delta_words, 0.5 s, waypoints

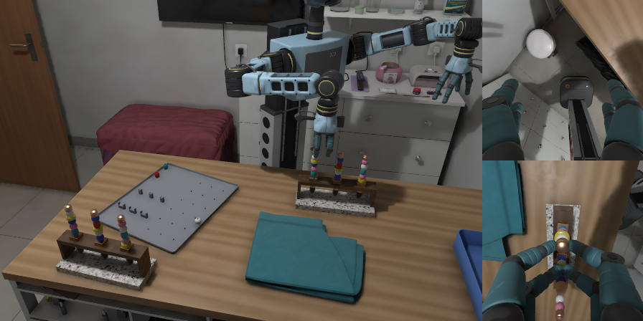R 247 614 1060, 0 100 0, 15 0 99, 11, tips 18 -14 130, 19 14 130, -19 6 128, -19 -6 128. L 726 517 1293, 0 100 0, -84 0 -55, 112, tips 19 66 131, 19 -66 131, -19 -66 131, -19 66 131. Base. Camera 1657, 0 52 86, 100 0 0

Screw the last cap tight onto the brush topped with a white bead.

R left 16 near 15 cw 76 close 11t500509497i500486494m500494497r500506497 L right 0 tipaway 0 B500500500
